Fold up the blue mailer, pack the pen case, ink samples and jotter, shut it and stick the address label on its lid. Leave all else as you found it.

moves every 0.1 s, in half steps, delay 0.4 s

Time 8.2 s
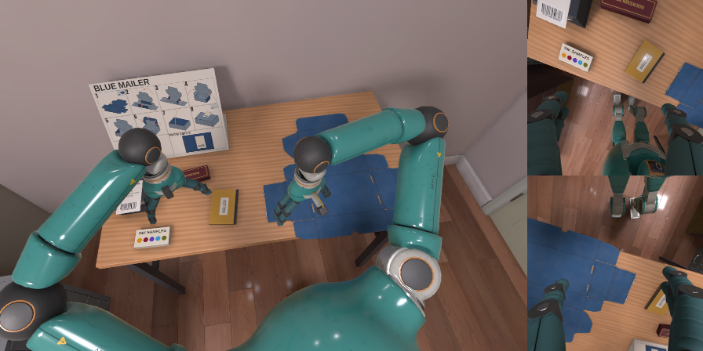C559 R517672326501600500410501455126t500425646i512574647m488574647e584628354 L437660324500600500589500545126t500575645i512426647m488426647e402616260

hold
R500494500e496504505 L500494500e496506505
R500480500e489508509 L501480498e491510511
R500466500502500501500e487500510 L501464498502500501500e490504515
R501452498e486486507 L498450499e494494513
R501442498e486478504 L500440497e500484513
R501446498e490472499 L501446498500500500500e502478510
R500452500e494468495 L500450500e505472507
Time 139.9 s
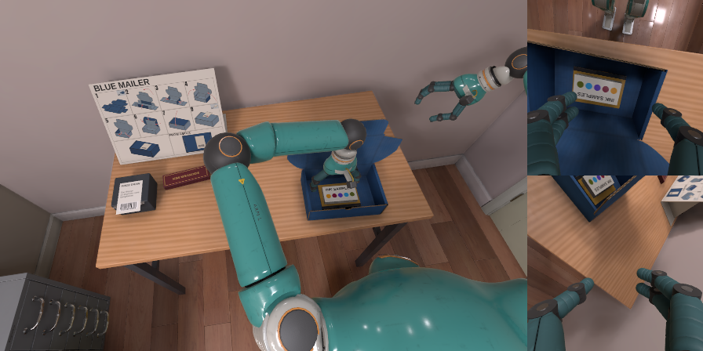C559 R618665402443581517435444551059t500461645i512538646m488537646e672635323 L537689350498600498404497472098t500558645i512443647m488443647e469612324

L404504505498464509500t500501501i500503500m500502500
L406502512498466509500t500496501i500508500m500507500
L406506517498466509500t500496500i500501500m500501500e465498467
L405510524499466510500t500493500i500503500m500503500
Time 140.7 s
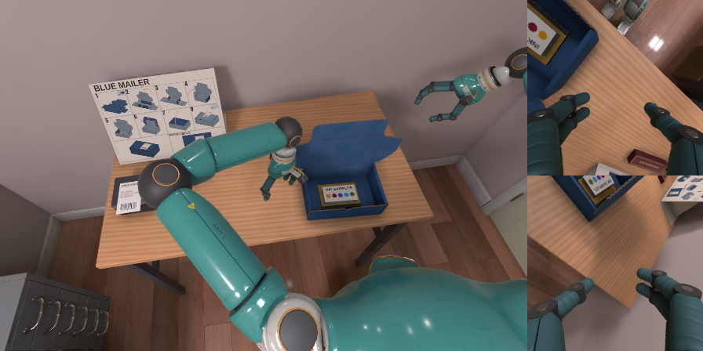C559 R618665402443581517435444551059t500461645i512538646m488537646e672635323 L498688350490599492430487430075t500549646i512458647m488457647e448610309

L411514542505466510500e497508500
L413512544505466510500e500508503
L414508545508466509500e502512507
L414510542509466508500e502512507
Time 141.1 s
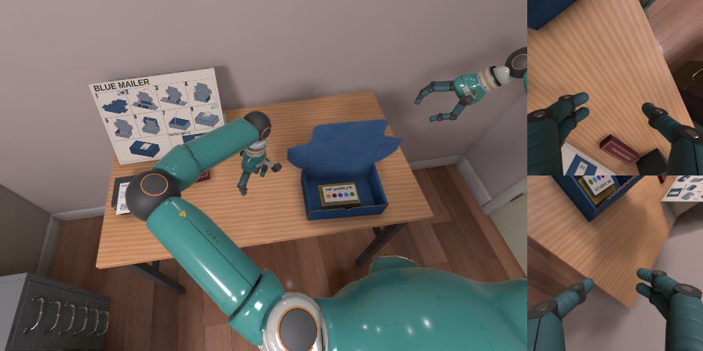C559 R618665402443581517435444551059t500461645i512538646m488537646e672635323 L477690357486599490452485413074t500547645i512455647m488455647e443612305

L414506542510466506500
L414504539509466505500
L413496534510466506500
L413494528510468506500
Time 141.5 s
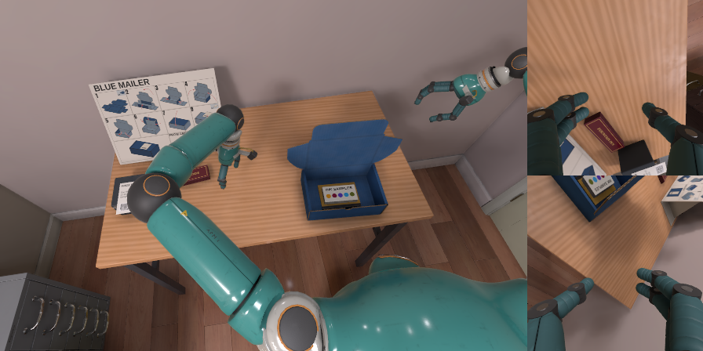C559 R618666402443581517435444551059t500461645i512538646m488537646e672635323 L458693367483598490477486404075t500547646i512455647m488455647e443615305

L413488525512468505500
L418488519510468503500
L448492511509480502500
L483498504
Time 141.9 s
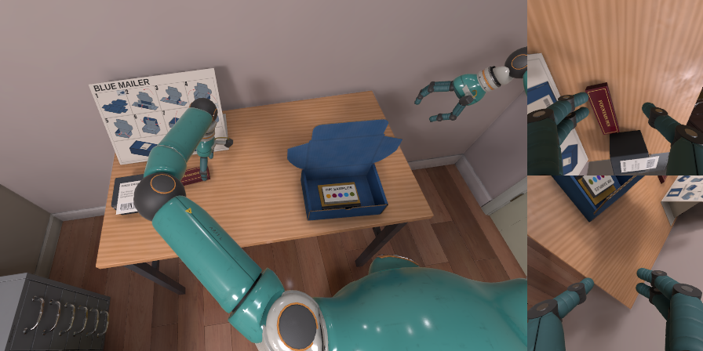C559 R618665402443581517435444551059t500461645i512538646m488537646e672635323 L439693375481598492504492400075t500547646i512455647m488455647e444618308

hold
hold
hold
hold
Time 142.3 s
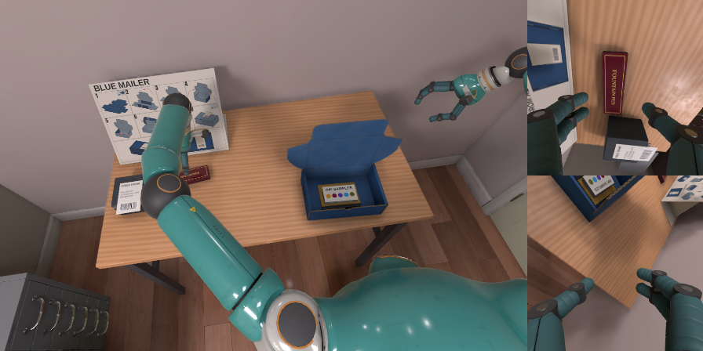C559 R618665402443581517435444551059t500461645i512538646m488537646e672635323 L423691379480598495525500403075t500547646i512455647m488455647e445622310

L494538500i500499500m500499500e505512510
L488578498
L488594498
L491590498
